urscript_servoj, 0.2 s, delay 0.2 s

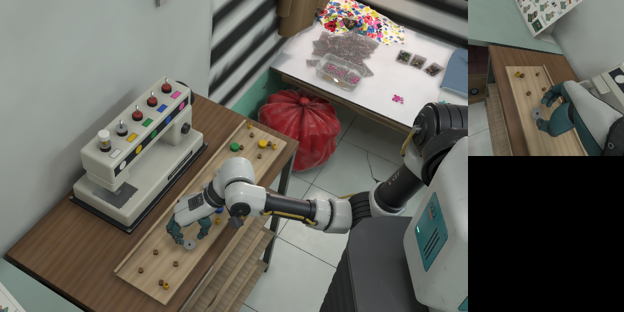R joints 4 8 104 13 -70 -8, 464 -252 62, 0 0 -100, 99 17 0, 32, tips 15 23 124, 24 70 125, 7 70 125, -10 40 66, -21 39 59. Torso joints 390. Base. Camera 439 495 1207, -5 -66 -75, -100 0 7
servoj([0.0698, 0.1371, 1.8069, 0.2298, -1.2236, -0.1416])
rq_move(171)
set_thumb([0.015, 0.023, 0.124])
set_index([0.024, 0.070, 0.125])
set_middle([0.007, 0.070, 0.125])
set_ring([-0.010, 0.040, 0.066])
set_little([-0.021, 0.039, 0.059])
set_torso([0.390])
set_base([0.000, 0.000, 0.0000])

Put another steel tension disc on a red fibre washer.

servoj([0.0639, 0.1325, 1.7771, 0.2272, -1.1874, -0.1485])
rq_move(170)
set_index([0.023, 0.070, 0.125])
set_middle([0.007, 0.069, 0.125])
set_little([-0.021, 0.039, 0.060])
set_base([0.000, 0.000, 0.0002])
